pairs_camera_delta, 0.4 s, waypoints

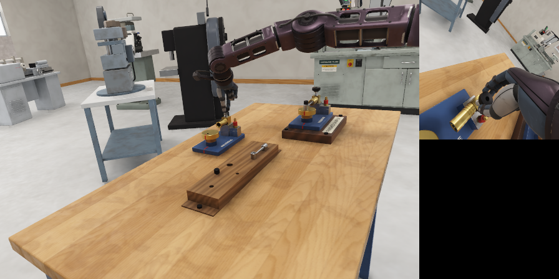R 55 -111 1034, 9 93 35, 23 -37 90, 22, tips 12 21 105, 21 55 106, 5 56 106, -8 37 47, -18 35 43. Camera 379, -10 -93 -35

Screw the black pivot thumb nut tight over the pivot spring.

position x=+1 y=+1 z=-1 rotation rx=-3.9 ry=-37.0 rz=-14.2 grip=+12 thumb thumb_x=+0 thumb_y=-5 thumb_z=+0 index index_x=-1 index_y=+8 index_z=-1 middle middle_x=+0 middle_y=+5 middle_z=-1 ring ring_x=+0 ring_y=-2 ring_z=+3 little little_x=+0 little_y=-1 little_z=+3
